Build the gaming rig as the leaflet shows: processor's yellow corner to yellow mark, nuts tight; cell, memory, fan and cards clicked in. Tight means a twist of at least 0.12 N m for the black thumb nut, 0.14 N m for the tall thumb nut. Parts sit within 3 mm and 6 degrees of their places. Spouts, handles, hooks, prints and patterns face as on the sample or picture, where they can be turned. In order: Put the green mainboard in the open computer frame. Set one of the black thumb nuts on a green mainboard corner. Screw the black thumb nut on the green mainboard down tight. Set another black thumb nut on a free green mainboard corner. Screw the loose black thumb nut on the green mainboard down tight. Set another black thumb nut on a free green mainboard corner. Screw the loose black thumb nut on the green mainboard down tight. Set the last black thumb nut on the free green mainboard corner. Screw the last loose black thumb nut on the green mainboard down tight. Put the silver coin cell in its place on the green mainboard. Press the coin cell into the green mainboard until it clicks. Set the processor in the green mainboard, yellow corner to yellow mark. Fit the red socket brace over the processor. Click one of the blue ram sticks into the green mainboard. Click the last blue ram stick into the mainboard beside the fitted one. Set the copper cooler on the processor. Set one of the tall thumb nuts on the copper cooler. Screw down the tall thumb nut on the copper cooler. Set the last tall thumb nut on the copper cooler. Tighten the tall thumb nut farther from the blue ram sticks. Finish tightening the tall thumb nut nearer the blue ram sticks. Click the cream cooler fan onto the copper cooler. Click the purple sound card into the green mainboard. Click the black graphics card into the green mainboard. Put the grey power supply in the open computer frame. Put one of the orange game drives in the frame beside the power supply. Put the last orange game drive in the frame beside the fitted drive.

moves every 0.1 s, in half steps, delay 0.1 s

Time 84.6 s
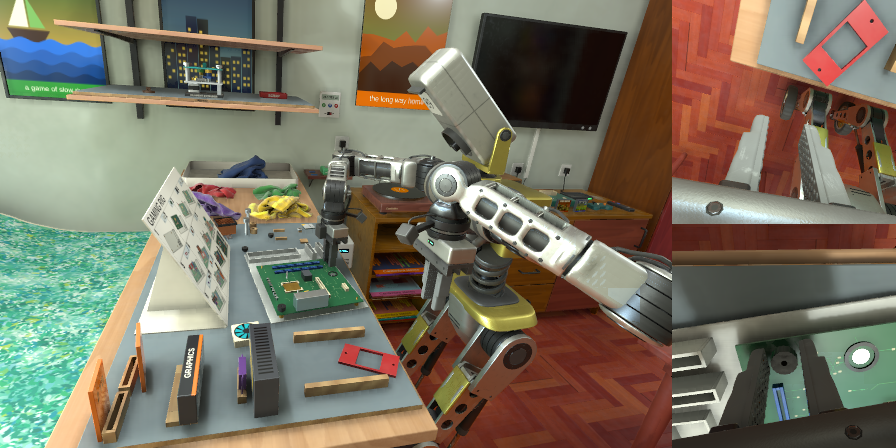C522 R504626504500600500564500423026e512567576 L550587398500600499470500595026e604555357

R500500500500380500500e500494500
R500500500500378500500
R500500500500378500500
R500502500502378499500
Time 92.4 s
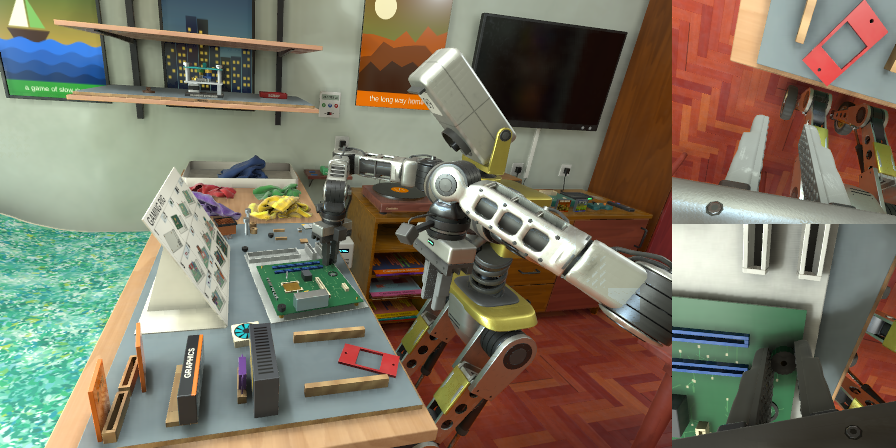C522 R505626504500600500582500557019e512566576 L550587398500600499470500595026e604556357

R500500500500620500500
R500500500500622500500e500500500
R500500500500622500500
R500500500500622500500
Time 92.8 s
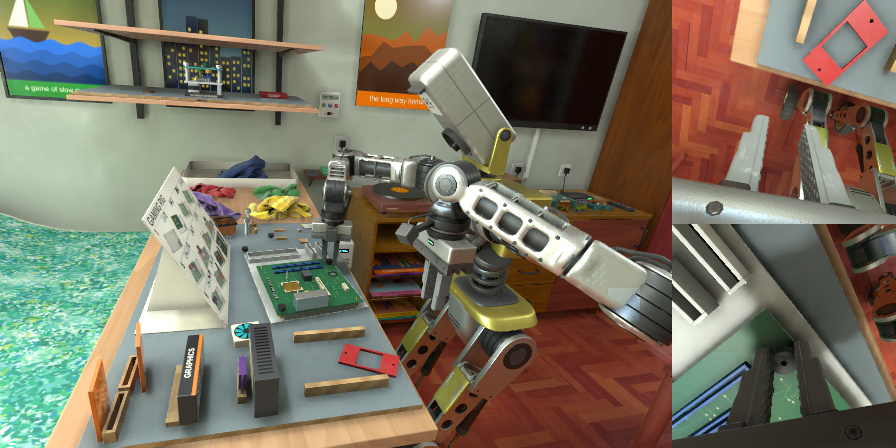C522 R505626505500600500596500474019e512567576 L550587398500600499470500595026e604555357

R500500500500622500500
R500500500500624500500
R500500500501624502500e499502498
R500500500501624502500
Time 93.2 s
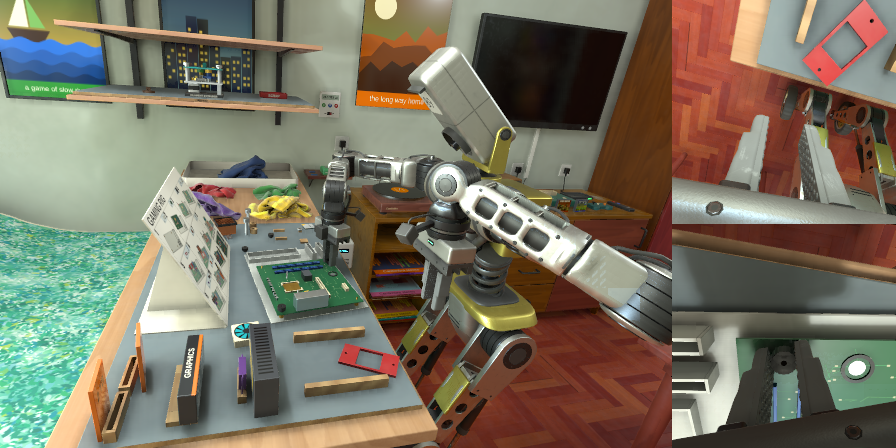C522 R504626504500600500540500408019e512568576 L550587398500600499470500595026e605555357

R500500500500624500500
R500500500498618501500e502502504
R498500501500606500500
R500500500500578500500
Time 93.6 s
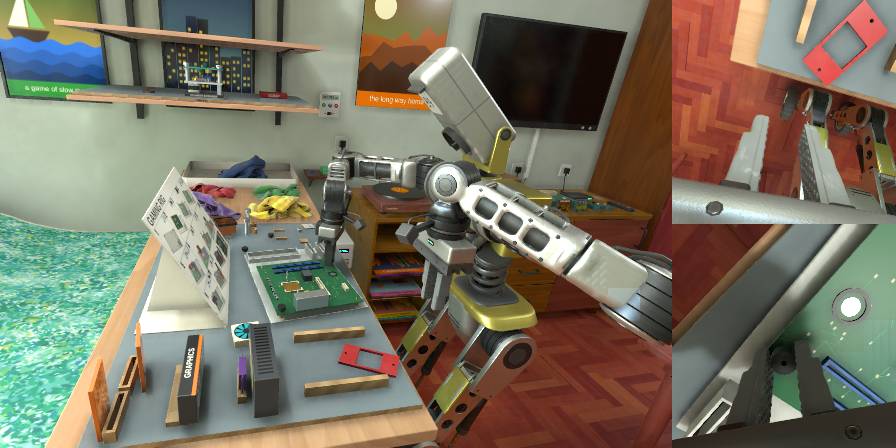C522 R505626504500600500457500410019e512569576 L550587398500600499470500595026e605555357

R500500500500540500500
hold
hold
R500500500500536500500
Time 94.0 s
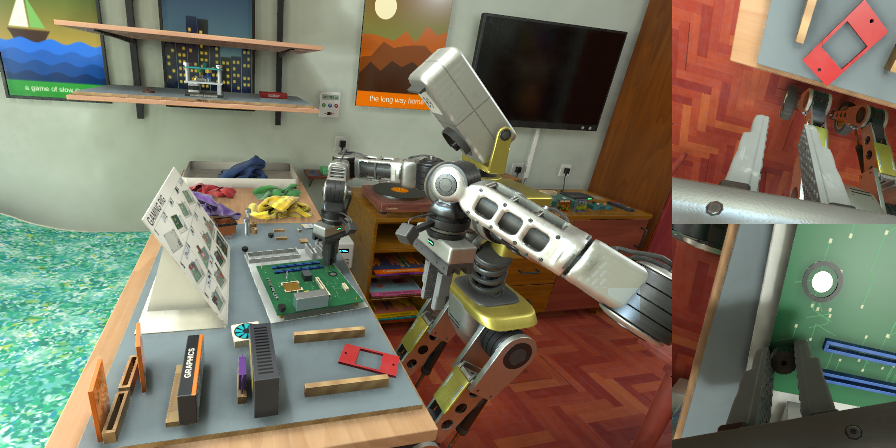C522 R504626504500600500435500424018e512569576 L550587398500600499470500595026e604555357

R500500500500568500500
R500500500500574500500
R500500500500562500500
R500500500500542500500
